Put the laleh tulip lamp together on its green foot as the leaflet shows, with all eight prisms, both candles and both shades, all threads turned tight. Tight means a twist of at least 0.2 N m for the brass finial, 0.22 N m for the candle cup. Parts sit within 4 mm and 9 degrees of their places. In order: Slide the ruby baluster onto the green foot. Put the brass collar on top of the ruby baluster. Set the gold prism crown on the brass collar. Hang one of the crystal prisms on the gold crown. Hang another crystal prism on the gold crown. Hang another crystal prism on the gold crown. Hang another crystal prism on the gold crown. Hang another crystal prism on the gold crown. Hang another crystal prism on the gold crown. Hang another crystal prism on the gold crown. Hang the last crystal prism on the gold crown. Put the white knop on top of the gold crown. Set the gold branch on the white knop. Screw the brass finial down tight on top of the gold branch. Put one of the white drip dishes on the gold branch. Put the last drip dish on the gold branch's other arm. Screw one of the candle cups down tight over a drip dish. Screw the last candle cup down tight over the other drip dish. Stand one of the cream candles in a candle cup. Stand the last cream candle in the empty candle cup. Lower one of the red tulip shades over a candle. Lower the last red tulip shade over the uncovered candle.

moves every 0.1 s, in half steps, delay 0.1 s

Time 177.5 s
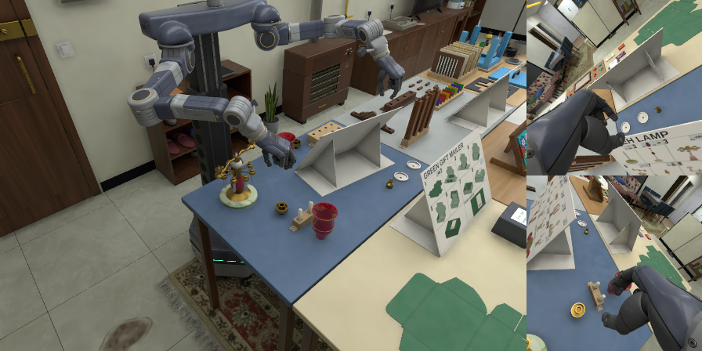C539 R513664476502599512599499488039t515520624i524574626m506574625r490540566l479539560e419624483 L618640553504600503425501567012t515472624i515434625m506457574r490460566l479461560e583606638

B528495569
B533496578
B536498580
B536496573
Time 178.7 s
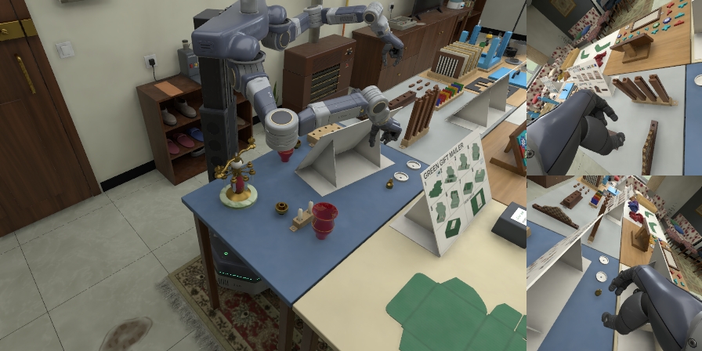C539 R605664510495599511587499549039t515520624i524574626m506574625r490540566l479539560e515623456 L643640634502600504400501509012t515472624i515434625m506457574r490460566l479461560e558605687

B507498518
hold
hold
hold
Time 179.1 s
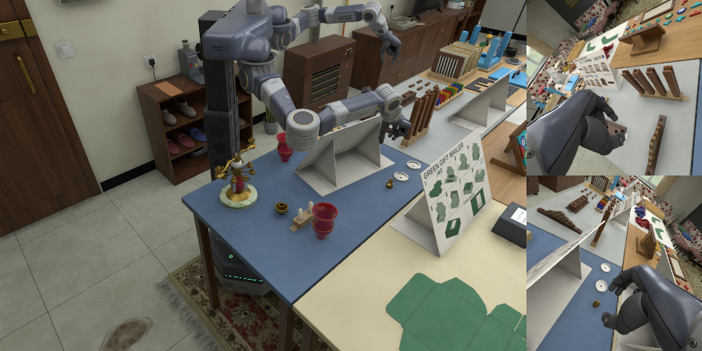C539 R612664516494599511584500554039t515520624i524574626m506574625r490540566l479539560e526623457 L643640642501600505400501503012t515472624i515434625m506457574r490460566l479461560e555605689

hold
hold
hold
hold
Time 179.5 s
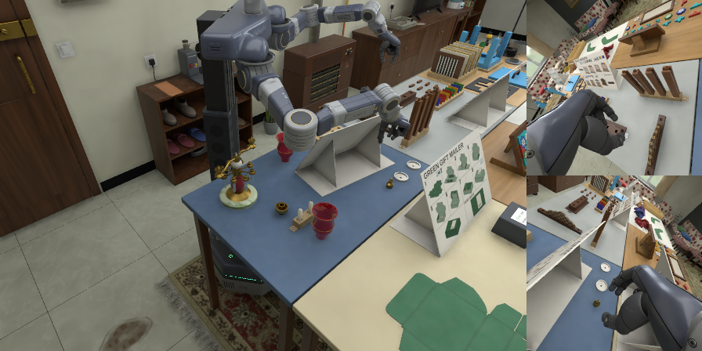C539 R612664515494599511584499554039t515520624i524574626m506574625r490540566l479539560e526623457 L643640642501600505400501503012t515472624i515434625m506457574r490460566l479461560e555605689

hold
hold
hold
R508524504497500499500i500499500
